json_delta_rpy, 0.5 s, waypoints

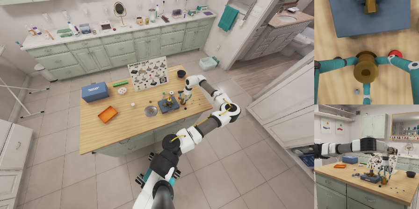R 134 -729 924, 0 0 -100, 24 -97 0, 39, tips 0 -26 199, 21 13 199, -22 13 199. Base. Head -59 58. Camera 54 -73 1838, 27 -45 -85, -85 -52 0

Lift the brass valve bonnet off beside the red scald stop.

{"arm": {"position": {"x": -0.1, "y": -0.1, "z": -5.3}, "rotation": {"roll": -0.1, "pitch": 0.0, "yaw": -0.5}, "grip": 0.14, "thumb": {"thumb_x": 0.0, "thumb_y": 9.0, "thumb_z": -2.0}, "index": {"index_x": -11.0, "index_y": -6.0, "index_z": -3.0}, "middle": {"middle_x": 12.0, "middle_y": -7.0, "middle_z": -3.0}}, "base": {"forward": 0.0, "left": -0.2, "turn_left": 0.0}}
